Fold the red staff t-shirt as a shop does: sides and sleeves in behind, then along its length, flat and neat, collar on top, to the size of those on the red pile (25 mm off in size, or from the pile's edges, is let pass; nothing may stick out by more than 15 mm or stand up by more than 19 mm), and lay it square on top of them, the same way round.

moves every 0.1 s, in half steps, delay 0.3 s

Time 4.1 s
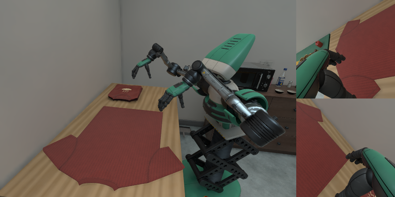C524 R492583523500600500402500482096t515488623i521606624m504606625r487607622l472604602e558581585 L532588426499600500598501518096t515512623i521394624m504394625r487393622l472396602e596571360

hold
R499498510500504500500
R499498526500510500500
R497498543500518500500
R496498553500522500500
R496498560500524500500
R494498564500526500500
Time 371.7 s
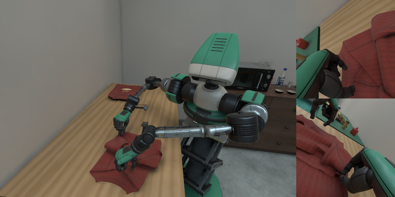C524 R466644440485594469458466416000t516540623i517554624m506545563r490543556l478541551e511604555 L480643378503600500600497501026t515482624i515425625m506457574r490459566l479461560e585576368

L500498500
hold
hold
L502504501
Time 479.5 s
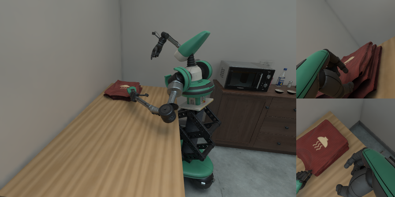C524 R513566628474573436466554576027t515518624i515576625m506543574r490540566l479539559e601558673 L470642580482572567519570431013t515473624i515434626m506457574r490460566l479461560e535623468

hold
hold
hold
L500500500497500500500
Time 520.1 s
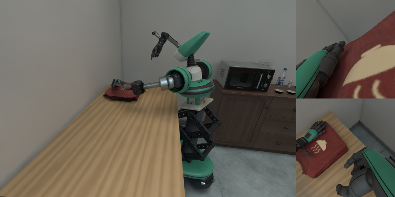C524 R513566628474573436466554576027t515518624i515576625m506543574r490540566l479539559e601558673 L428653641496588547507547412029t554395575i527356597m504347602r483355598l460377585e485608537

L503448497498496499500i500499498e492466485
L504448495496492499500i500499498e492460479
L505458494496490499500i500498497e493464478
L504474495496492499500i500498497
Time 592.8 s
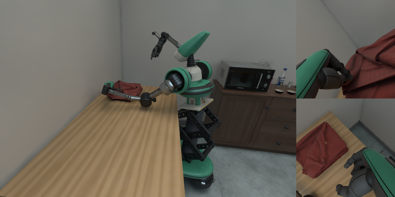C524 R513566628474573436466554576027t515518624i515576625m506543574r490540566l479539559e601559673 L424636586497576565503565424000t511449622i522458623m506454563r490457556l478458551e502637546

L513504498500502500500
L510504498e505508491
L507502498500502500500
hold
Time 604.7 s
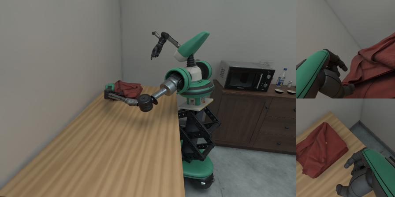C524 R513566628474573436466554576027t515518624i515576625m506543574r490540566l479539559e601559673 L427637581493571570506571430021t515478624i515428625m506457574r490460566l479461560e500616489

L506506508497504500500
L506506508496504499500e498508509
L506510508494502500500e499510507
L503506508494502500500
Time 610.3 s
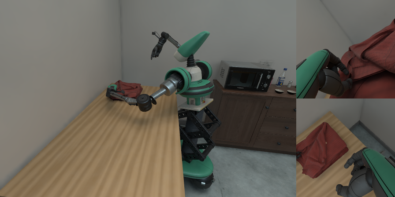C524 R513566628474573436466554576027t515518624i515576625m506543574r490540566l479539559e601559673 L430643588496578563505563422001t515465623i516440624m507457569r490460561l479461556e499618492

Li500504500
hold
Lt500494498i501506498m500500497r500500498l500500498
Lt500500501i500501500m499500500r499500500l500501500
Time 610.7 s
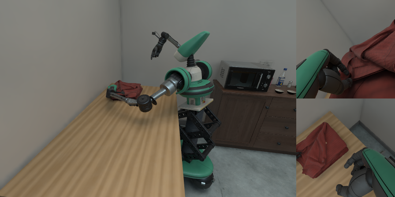C524 R513566628474573436466554576027t515518624i515576625m506543574r490540566l479539559e601559673 L430644587497577564505564423000t515463624i516441625m506457574r490460566l479461559e499619492

Lt500499500i500502500
Lt500496498i501506498m500500498r500500498l500500499
Lt500493498i501508498l501500497
Lt500494498i501506498r500500497
Li501506498m500500497r500500497l501499497
Li501505498m500500497r500500497
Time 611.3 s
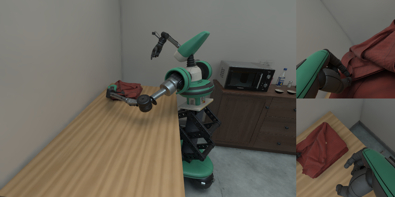C524 R513566628474573436466554576027t515518624i515576625m506543574r490540566l479539559e601559673 L430644587497577564505564423000t515461624i516446625m506457574r490460565l479461559e499619492

Lt500498499i500502499m500500497l500500498
Lm500500497r500499498l500499498
Lt501498500
Lt501496499i501503499
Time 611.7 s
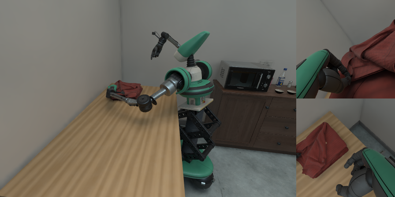C524 R513566628474573436466554576027t515518624i515576625m506543574r490540566l479539559e601559673 L430644587497577564505564423000t515459623i517448624m506456569r490460561l479460555e499619492

L500496500502500501500t501495499i501505499m500499498r500499499
L503492500t501496499i501504499
L506488500502502501500t501497499i500503499
L504486498t501498500i500502500m500500501
L504486498t501499500i500501500m500501502r499500501l500500501e498486493
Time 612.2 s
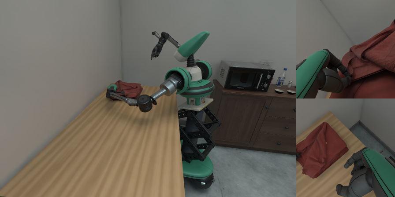C524 R513566628474573436466554576027t515518624i515576625m506543574r490540566l479539559e601559673 L430643587496576564505564424000t515459623i517448625m506456566r490459559l479459553e499619492

L504488498t500503501i499497501m500501506r500501504l500501504
hold
hold
L500498500m500500502r500500502l500500502
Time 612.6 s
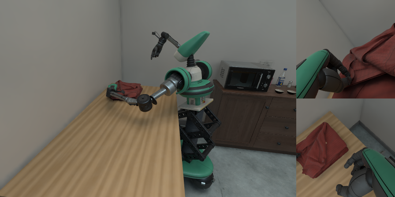C524 R513566628474573436466554576027t515518624i515576625m506543574r490540566l479539559e601559673 L431641587497576565504565424000t515460624i517447625m506456567r490459559l479459554e499618491

Lm500500502r500500502l500500502
Lm500500502
L502498501500496500500m500500502r500500502
L505494504500492500500t500502500i500498500m500500502l500500501e508500488
L507492504500488500500e510500485
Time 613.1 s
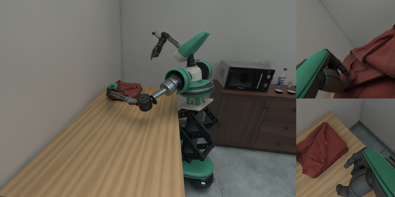C524 R513566628474573436466554576027t515518624i515576625m506543574r490540566l479539559e601559673 L431640587497576565504565424000t515462624i516444626m506457572r490459564l478460558e499617491

L507492504500488500500t500502500i500497500e512498484
L505490504500486500500t500503500i499497500r500500501e510490482
L506490505498486499500e509486481
L508490507498484499500t500504500i499496500e507480480
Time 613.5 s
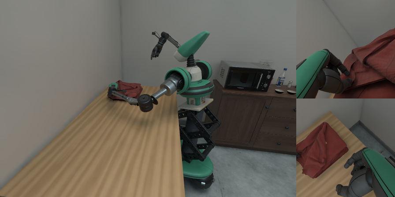C524 R513566628474573436466554576027t515518624i515576625m506543574r490540566l479539559e601559673 L432639588493576564508565424000t515464624i516443626m506457574r490459565l478460559e500617489

L506492508500484500500t501502500i500498500
L506492508500482500500t500504500i499495500
L506494508500482500500t500502500i500498500
L505496510500482500500t500505500i500495500
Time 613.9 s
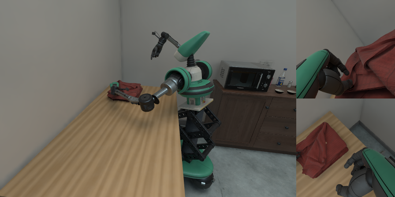C524 R513566628474573436466554576027t515518624i515576625m506543574r490540566l479539559e601559673 L433637589486577563517564425004t515467624i515440626m506456575r490460566l478460559e502614485

L504498511498482499500t500502500i500498500
L504500511498482499500t500505500i499494500
L504502511500482500500t500502500i499498500
L505502512500484500500t500506500i500494500
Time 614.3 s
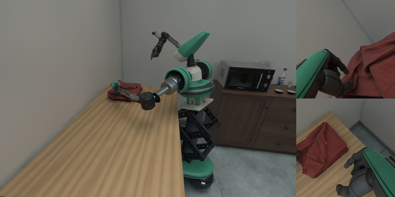C524 R513566628474573436466554576027t515518624i515576625m506543574r490540566l479539559e601559673 L434636591478576561526565428009t515471624i515436626m506456575r490459566l478460559e503609482

L505498512500484500500t500502500i500499500
L505494515502484501500t500506500i500494500
L504498511502484501500t501500500i500499500
L502502507500484500500t500504500i500495500
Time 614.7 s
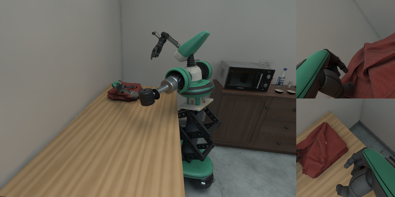C524 R513566628474573436466554576027t515518624i515576625m506543574r490540566l479539559e601559673 L434636593472577558534564432016t515475624i515432626m506456575r490459566l478460559e502602481

L502508507496484499500t500504500
L503504508497486500500
L505502507498492499500i500498500e492494506
Le495490503
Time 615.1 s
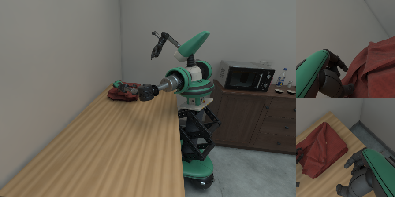C524 R513566628474573436466554576027t515518624i515576625m506543574r490540566l479539559e601559673 L434636595465576555542565437021t515478624i515428626m506456575r490459566l478460559e500595481

hold
hold
L500502500500498500500
L498502509500492500500e492498509
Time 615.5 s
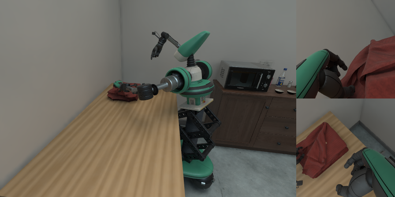C524 R513566628474573436466554576027t515518624i515576625m506543574r490540566l479539559e601558673 L435636596462577552545564438025t515481624i515425626m506456574r490459566l478460559e499594482

Re504496498 L494504516500486500500e484490518
L490504521500488500500e478488526
L484506521499490502500e479488524
L482502521e480492525
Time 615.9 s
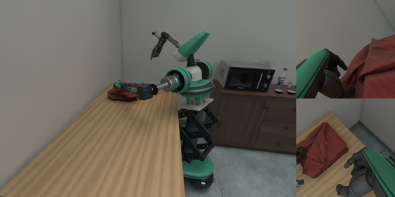C524 R513566628474573436466554576027t515518624i515576625m506543574r490540566l479539559e601558673 L434637597461577551547564440026t515481624i515425626m506456574r490459566l478460559e499593483

L484502518
L492500509
hold
hold
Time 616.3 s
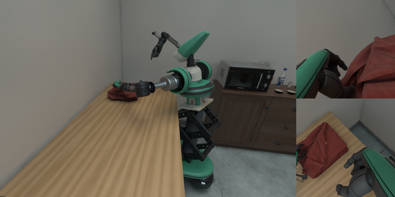C524 R513566628474573436466555576027t515518624i515576625m506543574r490540566l479539559e601558673 L431638601458576549550564442026t515481624i515425626m506456574r490459566l478460559e495591488

L500500500
hold
L499500502t501498500i500502500
L496502505t500494499i500507499m500500499r500500499l501500499
L493504508500498500500t500496500i500504500m499500500r499500500l501501500
L495506509502498501500i500503500m500500499
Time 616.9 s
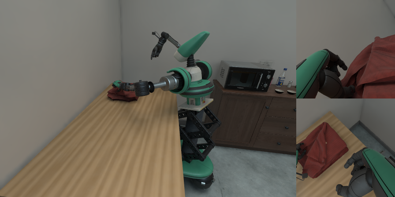C524 R513566628474573436466554576027t515518624i515576625m506543574r490540566l479539559e601558673 L430638602458576549550564442026t515481624i515425626m506456574r490459566l478460559e493591490

L498506506503500503500t500501500m500500501
L499504502505500504500t500496500i500505500
L503504497506500505500i500506500
L504504495508500507500i500506500
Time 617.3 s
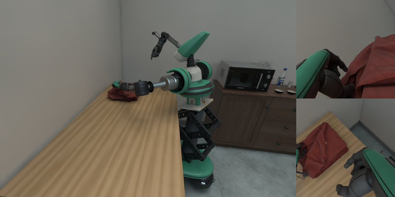C524 R513566628474573436466554576027t515518624i515576625m506543574r490540566l479539559e601558673 L429639603457576548551565443019t515477624i515429626m506457574r490460566l479461559e492591491

L505504494508500507500t500494500i500506500
L507504495t500491500i500506500
L508504494t500496500i500506500
L505502494t500496500i501506500
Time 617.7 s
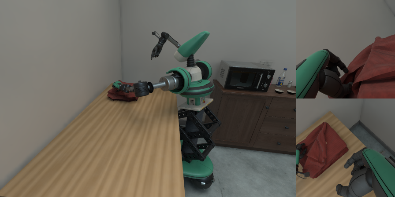C524 R513566628474573436466554576027t515518624i515576625m506543574r490540566l479539559e601558673 L429640603454573552548569445013t515474624i516435626m506457575r490460566l479461560e493593491

L505502494t500496500i501507500
Li501507500
Lt500496500i501507499
L500500500t500496500i501507498
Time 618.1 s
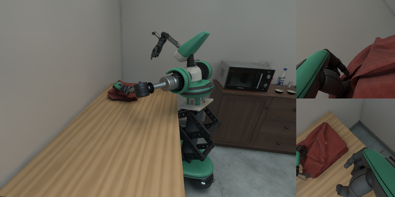C524 R513566628474573436466554576027t515518624i515576625m506543574r490540566l479539559e601558673 L431640602453571553547571447004t515467624i516441626m506457575r490460566l479461560e493594490

Lt500496500i501506498
Lt500495500
Lt500493499i500504499
Lt500492499
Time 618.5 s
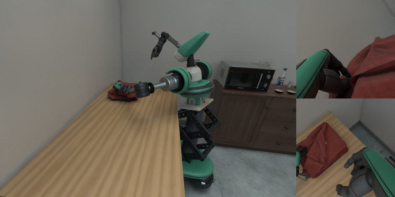C524 R513566628474573436466554576027t515518624i515576625m506543574r490540566l479539559e601558673 L431641602453571553547571447000t515464625i517448626m506457575r490460566l479461560e494594490

Li499500500
Lt501492497i501505498m500500499r500500499
Lt502487496i502510497m500500497r500500497l500499498
Lt502485495i503515495l501500497
Lm500500497r500500497
Lm500500497r500500497l501499497
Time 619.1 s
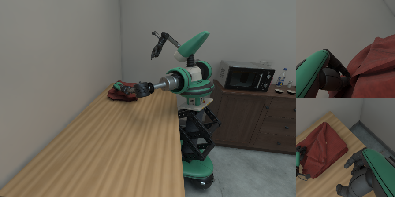C524 R513566628474573436466554576027t515518624i515576625m506543574r490540566l479539559e601558673 L431641602453571553547571447000t514461625i516447626m506456574r490460566l479461559e494594490

Lt502485496i501513495m500500497l501500497
Lm500500497r500500497
Li500513495m500500497r500499497l500500498
Lt502484495m500500497r500499497l500500498
Lm500500497r500499497
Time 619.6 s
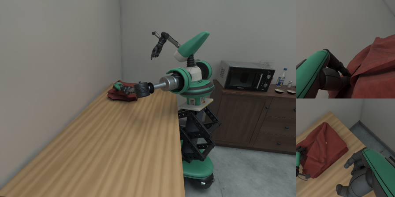C524 R513566628474573436466554576027t515518624i515576625m506543574r490540566l479539559e601558673 L431641602453571553547571447000t514459625i519450625m506456570r490460562l479460555e494594490

Lm500500497l500499498
Lm500500497r500499498
Lm500499498
Lr500499499l500499499
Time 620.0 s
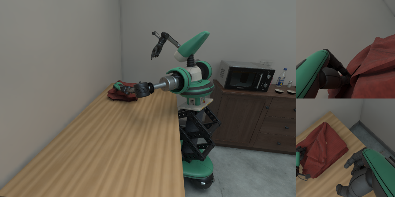C524 R513566628474573436466554576027t515518624i515576625m506543574r490540566l479539559e601558673 L431641602453571553547571447000t513459625i517450625m506456565r490459558l479460552e494594490

Lm500499499r500499499
Lr500498499
Ll500499500
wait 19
L504494495497502497500
L508490491492506493500
L509486487489508491500
L511484488489510491500
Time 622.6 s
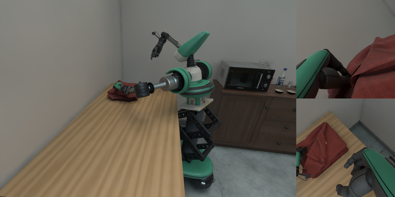C524 R513566628474573436466554576027t515518624i515576625m506543574r490540566l479539559e601558673 L431641602453571553547571447000t513458625i517450625m506455563r490457556l478458551e494594490

L513488498491510492500e502480494
L507492504494508495500e495472506
Re504496498 L498492499495504496500e495458509
Re494508500 L495496490495502496500e495466506
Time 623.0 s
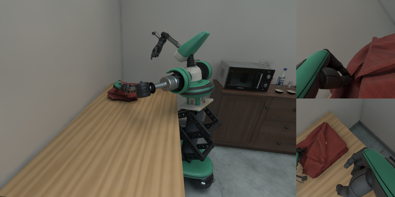C524 R513566628474573436466554576027t515518624i515576625m506543574r490540566l479539559e601558673 L433639599460577550548564440000t513458625i517450625m506455563r490457556l478458551e496592487

L494496489t502498499i500499500m500500501r500501501l501501501
L494498495497502497500t502499499m500501505r500502505l501502504
Lt502498498i501501499m500501508r500502507l501502506
L500498500497502500500t502495498i501505499
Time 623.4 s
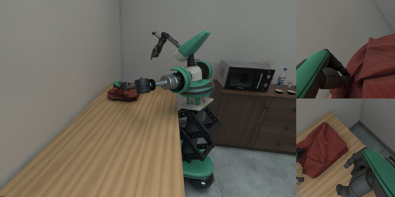C524 R513566628474573436465554577027t515518624i515576625m506543574r490540566l479539559e601558673 L434637599464579549547561436000t513458625i517450625m506455563r490457556l478458551e495585488

L500500500497502500500m500500503r500500502l500500502
Lt501495498m500500499r500500499l500500499
hold
hold
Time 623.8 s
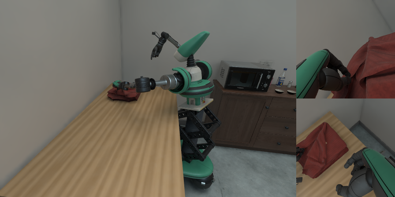C524 R513566628474573436466554576027t515518624i515576625m506543574r490540566l479539559e601559673 L433637598466581548547559435000t514459624i517447626m506456570r490459562l479460556e495584488

Lm500500499
L501498498500502500500
L498496499502508501500
L497494497503512500500
L497496495503514500500r500500499
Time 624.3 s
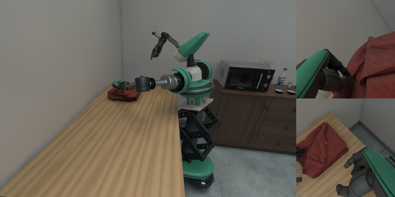C524 R513566628474573436466554576027t515518624i515576625m506543574r490540566l479539559e601559673 L433637599466581548547558434000t514459624i517448626m506456569r490459561l478460555e495584488

L498494496503516500500
L498496496500516500500t501496498
L497494497500512500500
L497492497502510501500
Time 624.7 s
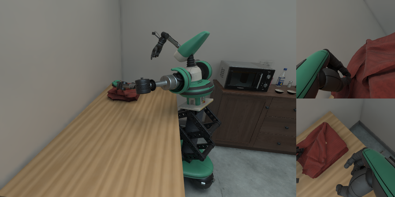C524 R513566628474573436466554576027t515518624i515576625m506543574r490540566l479539559e601559673 L432637598470580552541560431000t514459624i517448626m506456568r490459561l478460555e495586487

L498494496502510501500i501503499e505520497
L498494496503512503500
L495494496503516500500
L494488498504522501500
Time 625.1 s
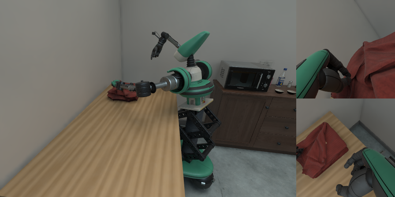C524 R513566628474573436466554576027t515518624i515576625m506543574r490540566l479539559e601559673 L432636598475580554535559427000t513459624i517448626m506456568r490459560l478460555e496591486

L494488495502524501500e494516513
L494492495499524502500t501496499e491518516
L493494496494522498500e489512519
L493494499490518496500e487508521
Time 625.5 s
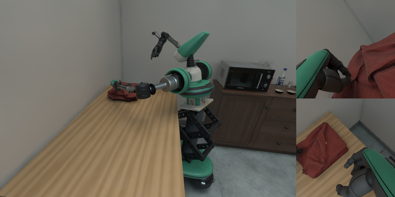C524 R513566628474573436466554576027t515518624i515576625m506543574r490540566l479539559e600559673 L431635597481579558525561425000t514459623i518448626m506456568r490459560l478460555e496594487

L493494499484512497500
L493494499479508497500
L496494499474504496500
L494494500471500496500
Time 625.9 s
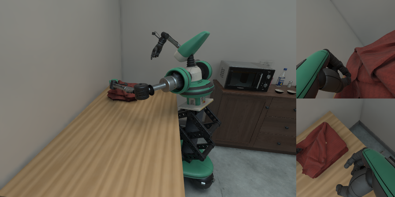C524 R513566628474573436466554576027t515518624i515576625m506543574r490540566l479539559e601559673 L430634596491583556515556419000t514459624i518448626m506456568r490459560l478460555e493596490

L494496500471498496500
L494496500470496495500
L496496502471496496500
L496496502471496496500
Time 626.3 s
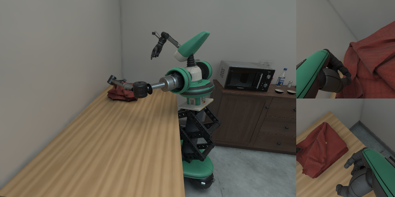C524 R513566628474573436466554576027t515518624i515576625m506543574r490540566l479539559e601559673 L429633596494591540514541410000t514459624i518448626m506456568r490459560l478460555e491595494

L496496502473496498500
L496496502476498497500
L496496502480498499500
L496498502483498498500
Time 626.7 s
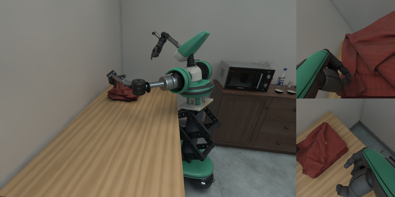C524 R513566628474573436466554576027t515518624i515576625m506543574r490540566l479539559e601559673 L428633595497598521518522404000t514459624i518448626m506456568r490459560l478460555e488593499

L499500502489500498500
hold
hold
hold
